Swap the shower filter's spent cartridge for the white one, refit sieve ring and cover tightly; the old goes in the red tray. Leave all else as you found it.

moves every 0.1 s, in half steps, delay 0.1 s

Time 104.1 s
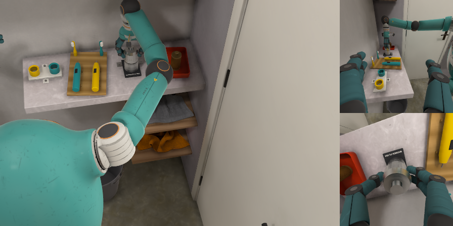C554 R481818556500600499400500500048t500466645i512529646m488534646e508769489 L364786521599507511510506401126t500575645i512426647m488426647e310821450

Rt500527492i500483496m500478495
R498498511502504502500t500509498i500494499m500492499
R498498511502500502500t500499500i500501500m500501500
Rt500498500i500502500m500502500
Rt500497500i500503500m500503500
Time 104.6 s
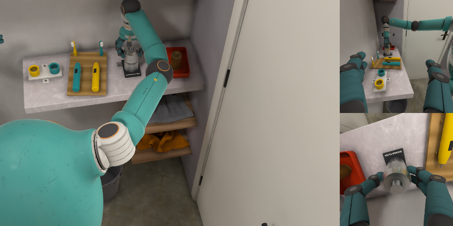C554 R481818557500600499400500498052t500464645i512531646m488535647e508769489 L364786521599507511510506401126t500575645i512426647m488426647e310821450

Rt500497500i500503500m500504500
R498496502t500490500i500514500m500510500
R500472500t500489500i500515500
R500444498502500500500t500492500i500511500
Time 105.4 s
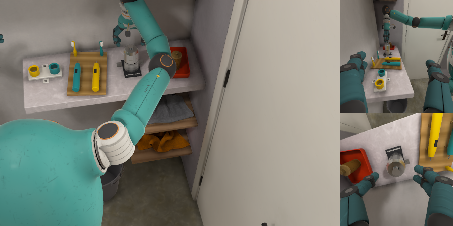C554 R480799555500600506400500500076t500453645i512546647m488545647e510761488 L364786521599507511510506401126t500575645i512426647m488426647e310821450

R501492447524500500500
R500494455522500500500
R497494472516500499500
R498498488
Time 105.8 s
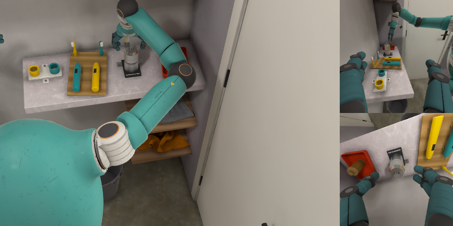C554 R480797545501597524400501500075t500453645i512546647m488545647e526760478 L364786521599507511510506401126t500575645i512426647m488426647e309821450

hold
hold
hold
hold
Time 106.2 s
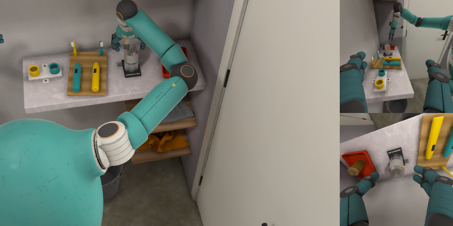C554 R480796545501597525400501500075t500453645i512546647m488545647e527760477 L364786521599507511510506401126t500575645i512426647m488426647e309821450

hold
hold
hold
hold
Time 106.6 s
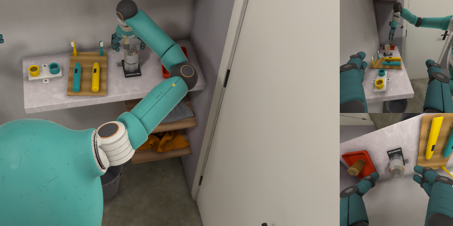C554 R480796545501597525400501500075t500453645i512546647m488545647e527760477 L364786521599507511510506401126t500575645i512426647m488426647e309821450

hold
hold
hold
hold
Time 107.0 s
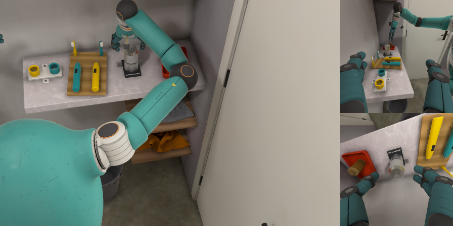C554 R480796545501597525400501500075t500453645i512546647m488545647e527760477 L364786521599507511510506401126t500575645i512426647m488426647e309821450

done
